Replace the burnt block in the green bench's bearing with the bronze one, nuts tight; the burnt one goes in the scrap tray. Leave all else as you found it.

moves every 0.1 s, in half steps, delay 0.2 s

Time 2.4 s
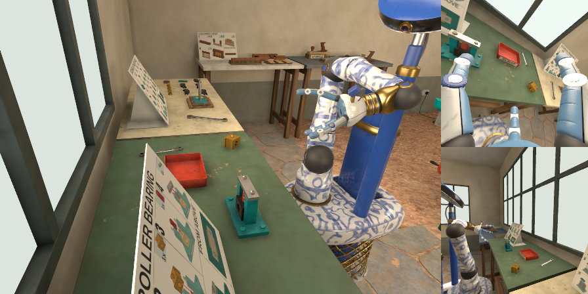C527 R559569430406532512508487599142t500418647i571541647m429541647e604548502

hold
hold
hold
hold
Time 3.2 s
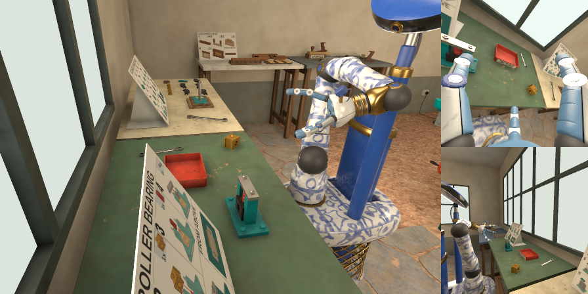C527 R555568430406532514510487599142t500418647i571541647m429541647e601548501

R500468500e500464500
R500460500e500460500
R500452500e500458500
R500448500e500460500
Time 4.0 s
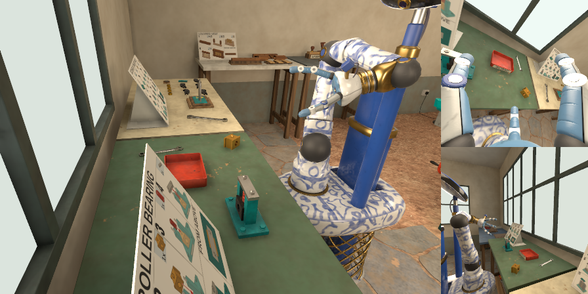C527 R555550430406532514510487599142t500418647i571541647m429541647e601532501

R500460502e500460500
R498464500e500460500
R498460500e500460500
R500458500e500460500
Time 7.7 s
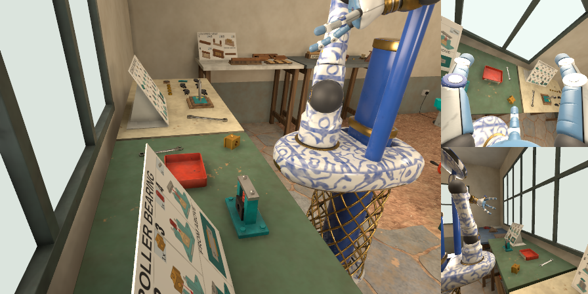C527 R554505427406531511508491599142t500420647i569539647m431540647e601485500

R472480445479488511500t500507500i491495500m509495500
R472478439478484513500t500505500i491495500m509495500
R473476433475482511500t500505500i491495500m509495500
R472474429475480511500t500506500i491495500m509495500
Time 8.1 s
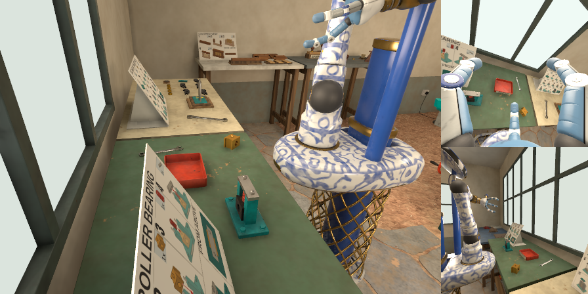C527 R548501415403525499501506600115t500433647i556533647m444533647e601484496

R469474423473476512500t500507500i491495500m509495500
R469474421473474512500t500508500i491494500m509494500
R472472417473472512500t500508499i490494498m510494498
R476472412475470509500t500508500i490494494m510494494
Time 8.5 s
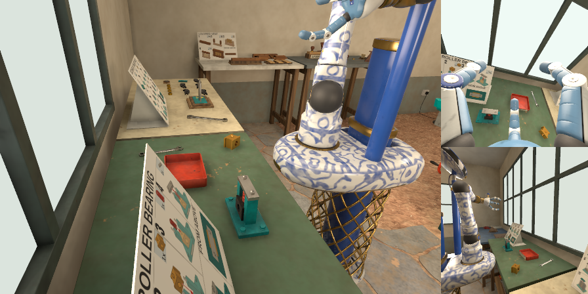C527 R541496399403515481485524596093t500441647i545526647m455526647e599483491

R478474410477468507500t500508500i490494490m511494490
R480478410477464507500t500509499i489494488m511494488
R486486409480462505500t500511493i490495491m510495491
R490492409484460500500t500512490i491495496m509495496
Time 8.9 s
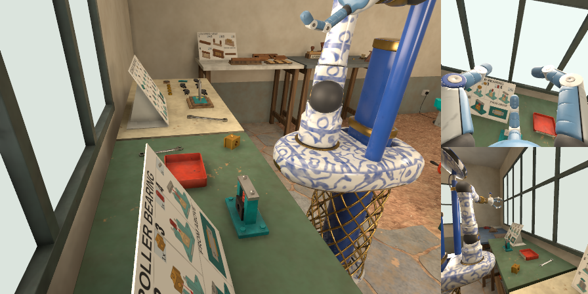C527 R536490379409504459464538585064t500452647i532518639m469518639e597482485

R490502411488458498500t500512488i492495499m508495499
R492512414491458495500t500511492i495497500m504497500
R495526420497458492500t500508496i496498500m504498500
R496538426504458487500t500506499
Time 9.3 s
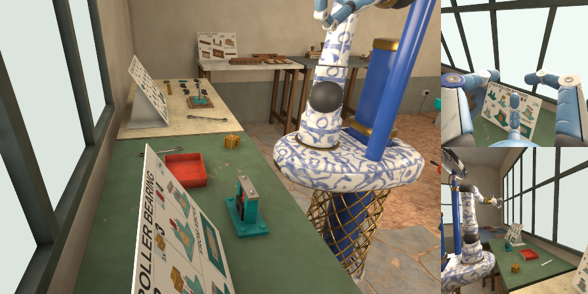C527 R534489359424499435442547567037t500468635i521512633m479512633e594481478

R497554436510460483500t500505500
R497566446515462480500t500504500
R493582463521466477500i499499499m501499499
R491590475527470474500t500504498i495497497m505497497
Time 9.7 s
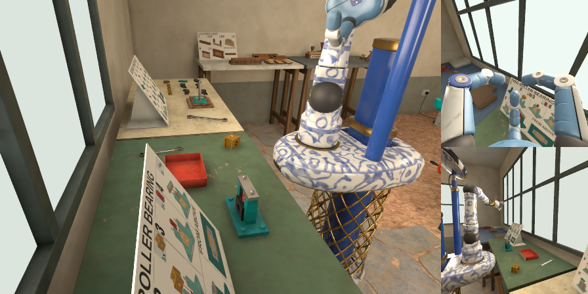C527 R534499343446510417431551551028t500476633i518511633m482511633e591481471

R489594491530476472500t500501499i499499499m501499499
R487596506532482471500t500503499i496498498m504498498
R483602523538488471500t500500501i502501501m497501501
R475612540544494470500
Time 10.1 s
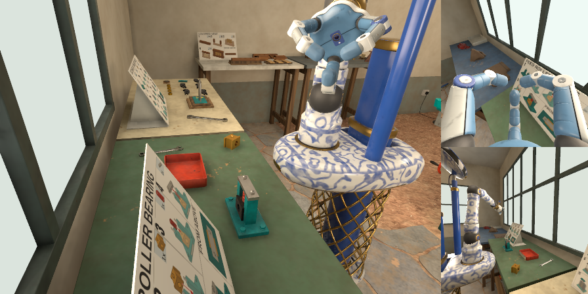C527 R533520338467535413431554548022t500479631i515509631m485509631e586482465

R470618559550500467500
R468614573552504469500i502501501m499501501e483510464
R466606589554508468500e485510464
R465596602556514470500
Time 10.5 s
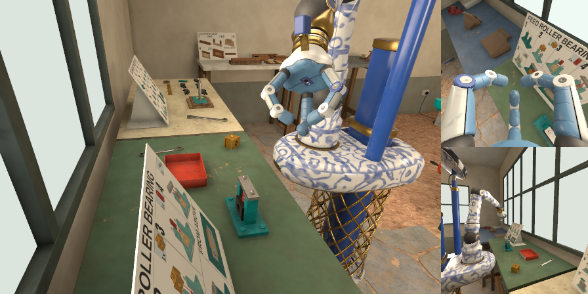C527 R527545349481568429442551564024t500479632i517510632m482510632e582484458

R463584614557520474500
R464576624559524476500
R467560628558526480500
R467546630558528482500
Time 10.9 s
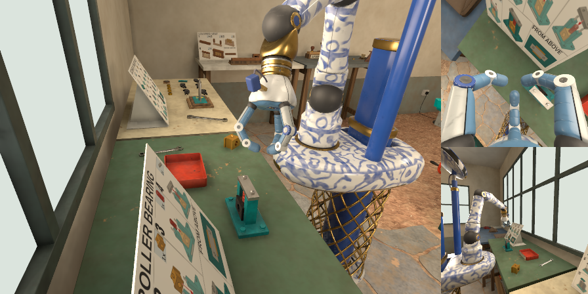C527 R520566373492593464461530587025t500479632i518510632m482510632e578486452

R477540598545522488500
R490540544524510495500
R497540508
R500538498
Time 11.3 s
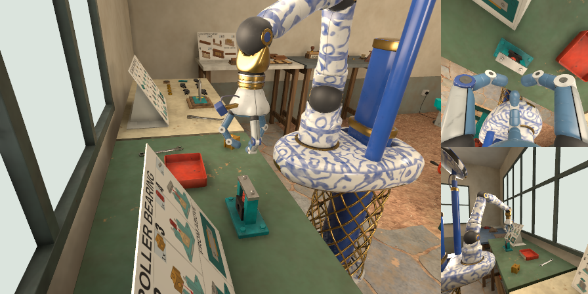C527 R515578398500600500479501598025t500479632i518510632m483510632e574489447

R500534498
R500528500
R500520502
R500514500
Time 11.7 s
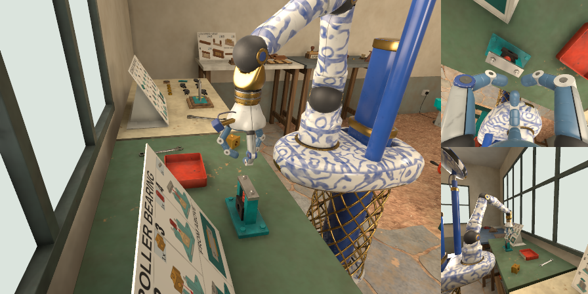C527 R515585398500600500479500598025t500479632i518510632m483510632e573490444

R500508500
R500504500
hold
hold
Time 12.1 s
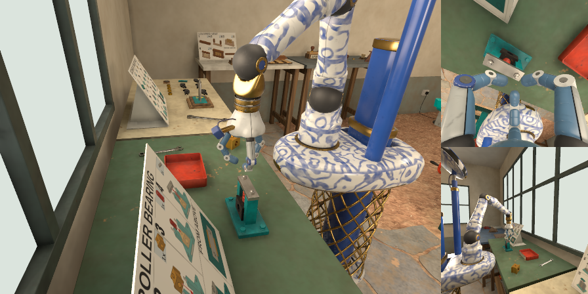C527 R515588398500600500479500598025t500479632i518510632m483510632e572490443

R502506502500502500500t500501500
R503514506500504500500t500503499i496498498m503498498
R503524510500504500500t500502500i499499500m501499500
R506530513500506500500t500503499i496498498m504498498
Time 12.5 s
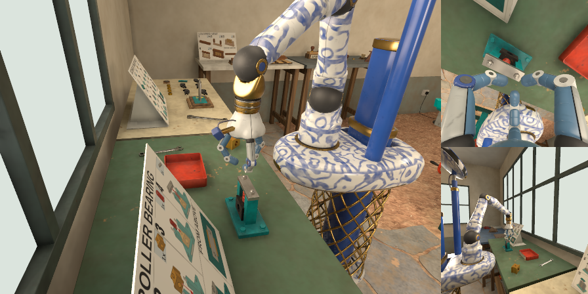C527 R515589398500600500481500598023t500480632i517510632m483510632e572491443

R506534513500506500500t500500501i501500501m500500501
R504532512498506500500
R503526508m498501501
R503520504t500499500
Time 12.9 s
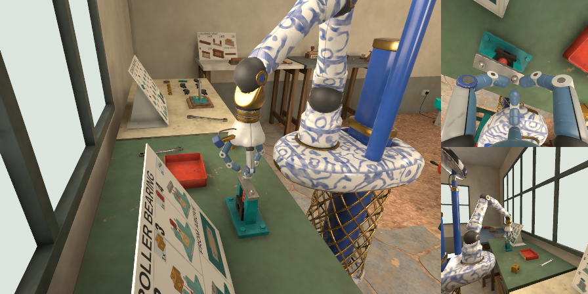C527 R516597401500600500485500599020t500482633i516509632m484509632e572491442

R500516502
R500514500
R500512500
R500508500
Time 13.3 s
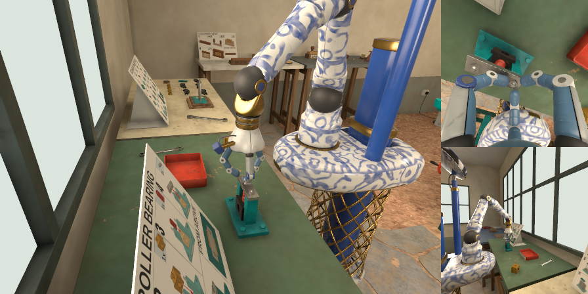C527 R516600401500600500485500599022t500481633i517509632m483510632e571492441

Ri500501501m500500501
hold
R500506500502500500500
hold
Rt500500502i500501502
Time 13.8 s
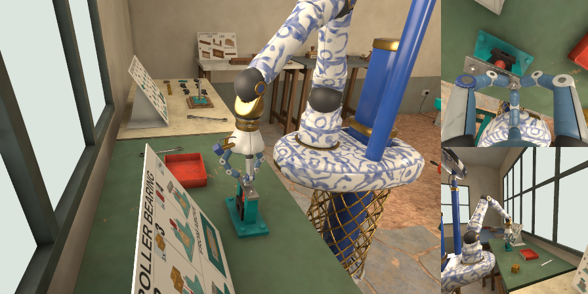C527 R516600401500600500485500599021t500481632i516509632m484509632e571492440

Rt500502501i499500501m501499501
R500502500t500504501i496498501m503498501
R500498500500498500500t500504501m504498501
R500498500500496500500t500504500i496498500m504498500
R500498502500496500500t500499500i496498500m504497500
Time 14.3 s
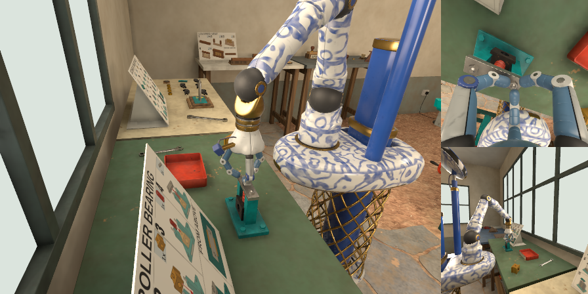C527 R516600401500600500484500599015t500485633i513508633m486508633e571492441

R500500502500496500500i496498500m504497500
R500500500500488500500i496498500m504497500
R500500500500450500500t500501500i500500499m501500500
R500500500500408500500t500503498i497498497m503499497
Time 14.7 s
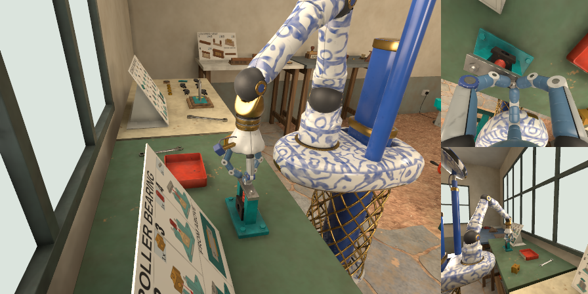C527 R517600401500600500474500597010t500484633i510506633m490505633e571492441

R500500500498390500500t500505497i495496495m506498495
R500500500498388500500t500506497i493495495m507497495
R500500500500386500500
R502500500500384500500t500504498
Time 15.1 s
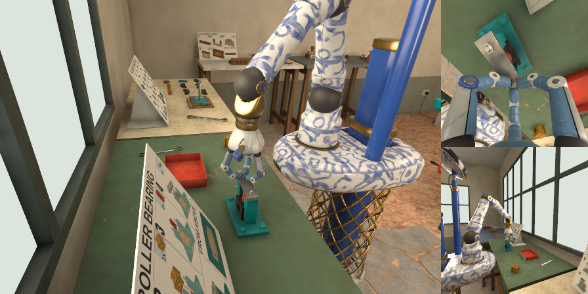C527 R516600401500600500418500557008t500486632i510506632m491505632e568491444

R502500500500386500500
R502500500500386500500
R502500502500386500500
R502500502498386500500i492496494e491500509
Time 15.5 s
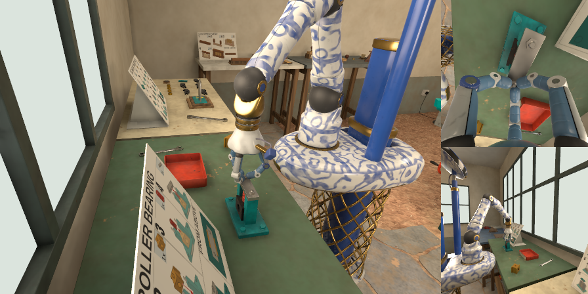C527 R516600401500600500403500475008t500486632i510506633m491506632e565491447

R502500502498386500500
R503500504500386500500
R503500504500386500500i492495494m505495496
R503500504500386500500i492495494
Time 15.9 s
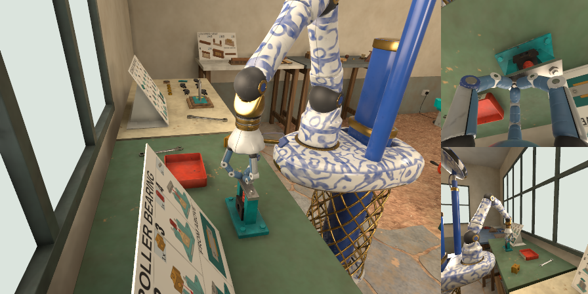C527 R516600401500600500457500410008t500487631i510507632m491507632e562491449

R503500504500386500500
R501500504500386500500i492495494
R501500504498386500500
R501500504498386500500
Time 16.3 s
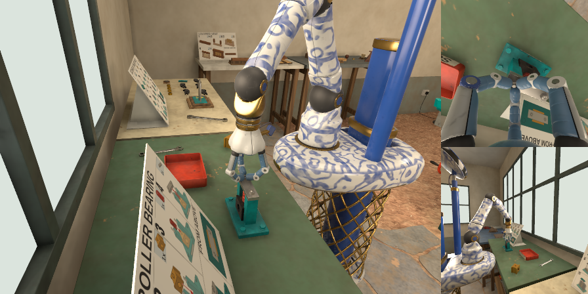C527 R516600401500600500540500408008t500487631i509507632m490507632e559492452

R501500504500386502500
R499500504500386502500m507495495
R499500504498386500500
R498500502498386500500i493497495
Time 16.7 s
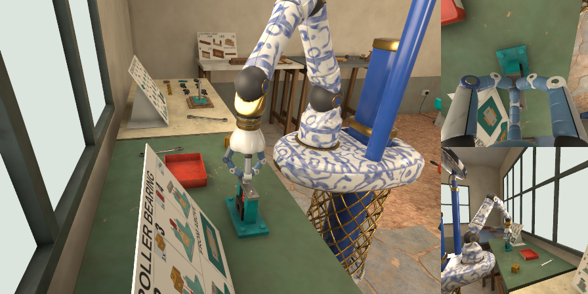C527 R517600401500600500595500470008t500487631i509506632m490506632e556492456

R498500502500386500500e486504512
R498500502500394500500
R500500500498432500500
hold
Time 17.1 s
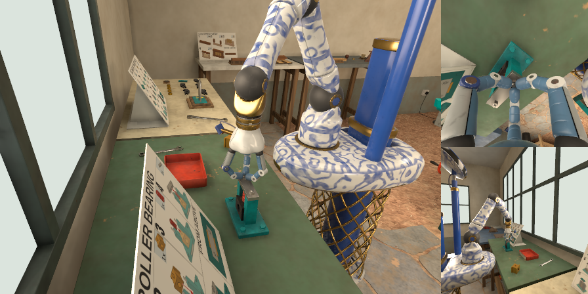C527 R517599401500600501586500551008t500487632i509506632m490506632e552493459

hold
hold
R500500500500502500500t500501500i496499498m503498498
R500500500500504500500t500499500i499500500m501500500
R500498500i501501500m499500500
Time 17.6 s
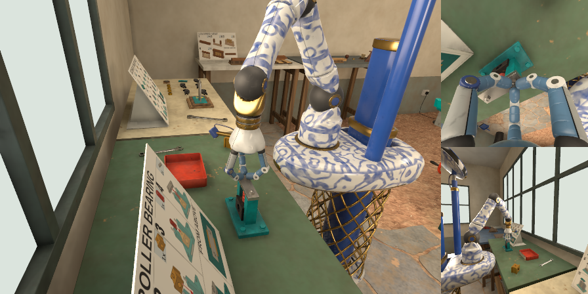C527 R517599401500600500580500560008t500487632i509506632m490506632e552493460

R500496500500510500500t500498500i502501500m498501500
R498496500502550500500t500497500i503501500m497501500
R500498500502594500500t500495500i506503500m495503500
R500500500502612500500t500497500m495503500
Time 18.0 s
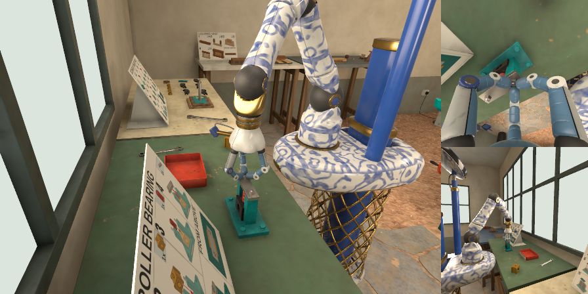C527 R516599401500600500585500552010t500485632i510507632m489506632e553493459

R500500500500614498500i504502500
R500500500500616500500t500500501i502501501
R500500500502614500500
R500500500502614498500
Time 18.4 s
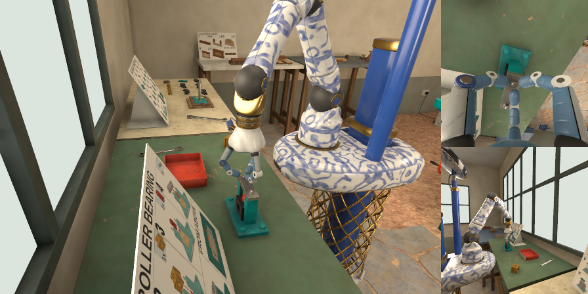C527 R516599401500600500596500472021t500481632i515509632m484509632e557492456

R498500500502614498500i501500500
R500500500502614500500
R500500500502616500500
R500498500500614500500
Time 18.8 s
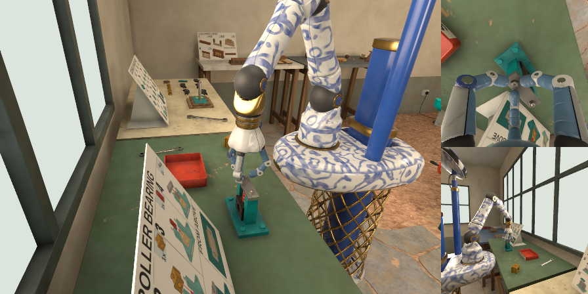C527 R516599401500600500541500409021t500481633i516509633m484510632e560491452

R500498500500614500500
R500500502500614500500
R500500500502616500500
R500500500502614498500
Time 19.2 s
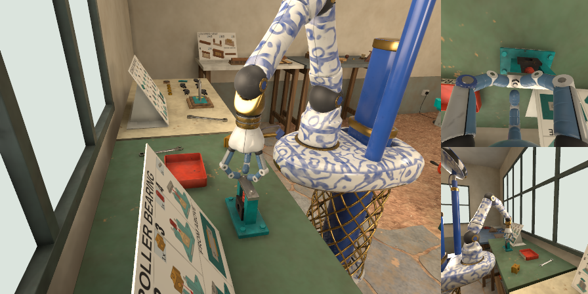C527 R517599401500600500457500410022t500481633i517509633m484510632e563491450

R498500500500614500500
R498500500500616500500
R500500500500616500500
R500500500500616500500
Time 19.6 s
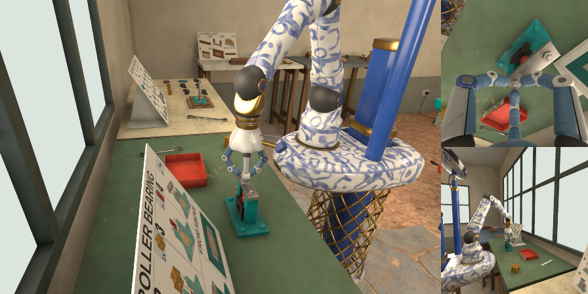C527 R516599401500600500403500474022t500481633i517509633m484510632e565491447

R500500500500614500500
R500500502500614500500
R500500502502614500500
R500500500502614500500
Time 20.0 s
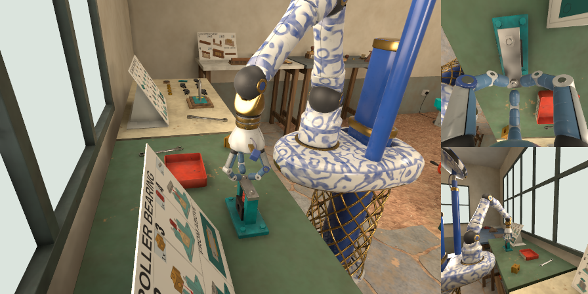C527 R516599401500600500418500558022t500481633i517509633m484510632e568491444

R500500500500608500500
R500500500500568500500
hold
hold
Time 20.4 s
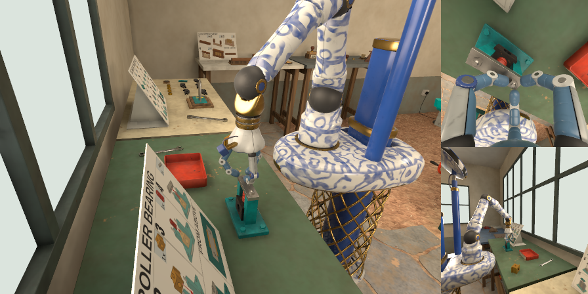C527 R516599401500600500484500599022t500481633i517509633m484510632e571492441

hold
R500502500t500505500i496498500m504498500
R500506500500496500500
Rt500505500i496498500m504498500
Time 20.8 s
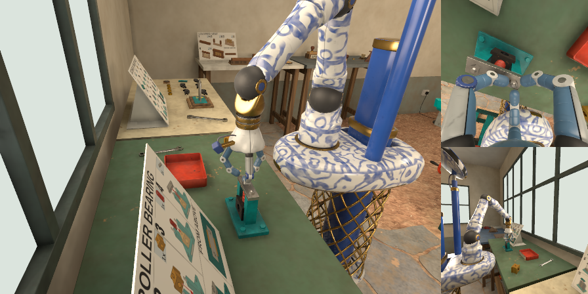C527 R516600401500600500488500599017t500484633i515509633m485509633e571492441

R500502502500496500500t500502500i496497500m504497500
R500500502500496500500t500499500i496497500m504497500
R500500502500488500500i496497500m504497500
R500500500500450500500t500501499i499500499m501500499
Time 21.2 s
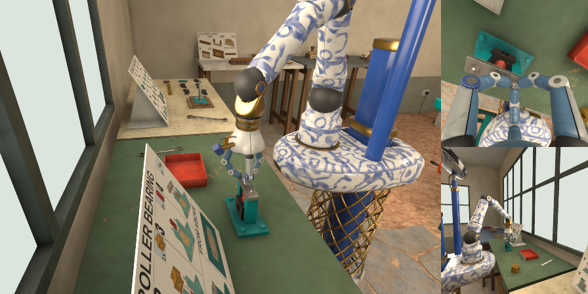C527 R517600401500600500485500599011t500485633i511506633m489506633e570492441

R500500500498408500500t500504498i497499497m503499497
R500500500498390500500t500506496i495497495m506498495
R500500500500386500500t500506497i493495495m507496495
R500500500500386500500
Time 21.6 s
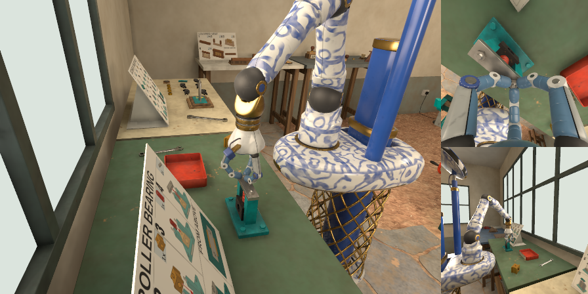C527 R516600401500600500434500575009t500486632i510506632m490506632e568491444

R500498500500384500500
R500498502498386500500
R500500502498384500500e491498509
R502500502500386500500
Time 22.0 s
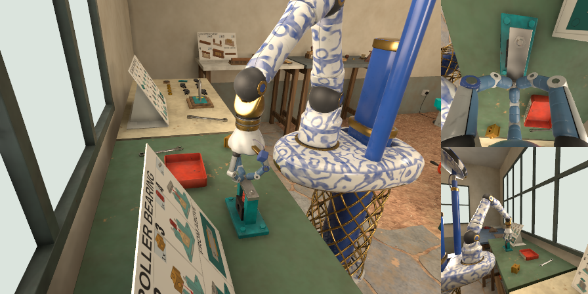C527 R516600401500600500401500488008t500487632i511506633m491505632e565491447

R502500502500384500500
R500500502500386500500
R502500502500386500500
R500500502500386500500
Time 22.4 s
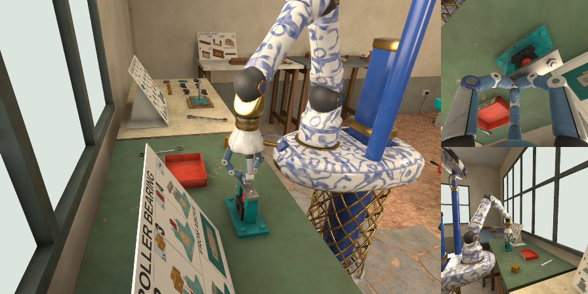C527 R516600401500600500437500423008t500487632i511506633m490506632e563491449

R500500502498386500500
R500500502498386500500
R501500504500384500500
R500500502500386500500i493494494m506496496
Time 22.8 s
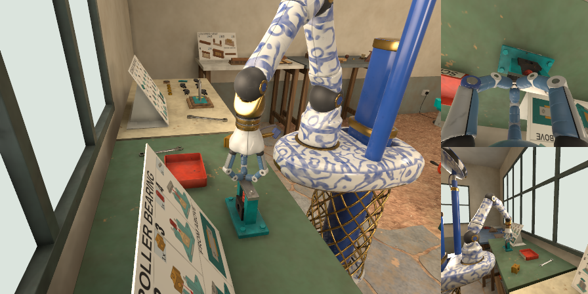C527 R516600401500600500518500402008t500487632i510506633m490506632e560491452

R500500502498386500500
R500498502498386500500
R498498502498384502500
R498500502498386502500
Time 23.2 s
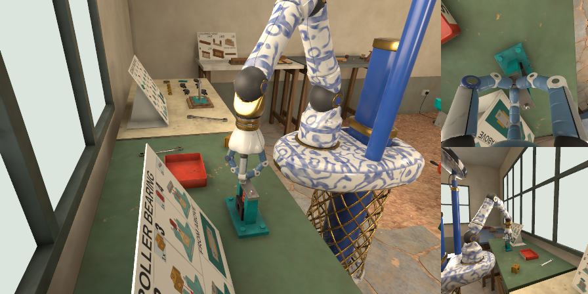C527 R516600401500600500592500460008t500487632i510506632m490506632e556492455

R498500502500386500500e486506512
R498500502500386500500
R498498500498394500500
R498498500498434500500
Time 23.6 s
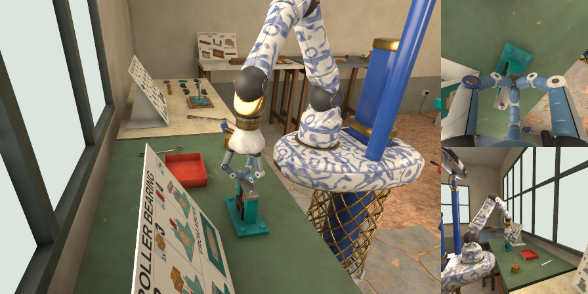C527 R516600401500600500594500534008t500487632i510505632m490506632e553493458

R498500500500476500500
hold
hold
R500500500500504500500t500502499i497498498m504498498
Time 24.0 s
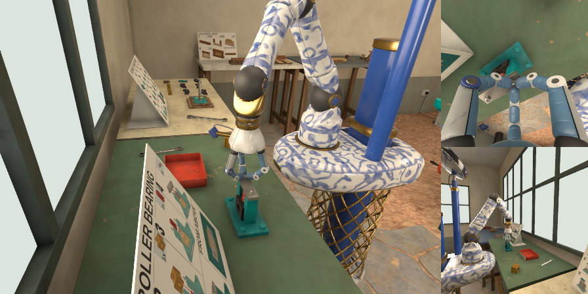C527 R516599401500600500580500560008t500487632i510505632m490506632e551494460

Rt500500501i499500500m501500500
R500498500500504500500t500499500i501501500m499500500
R500496500500512500500t500498500i502501500m498501500
R500496500500552500500t500497499m498501499
